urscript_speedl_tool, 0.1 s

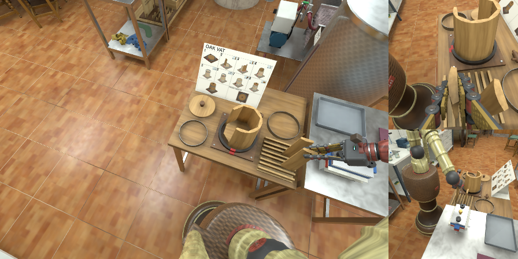R 486 727 243, -66 72 21, 39 9 92, 14. Base. Camera 1756, 0 90 44, 100 0 0

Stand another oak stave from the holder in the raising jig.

speedl(in_tool([0.155, -0.067, 0.156, -0.50, 0.04, 0.47]), a=5)
rq_move(255)
set_base([0.000, 0.000, 0.00])
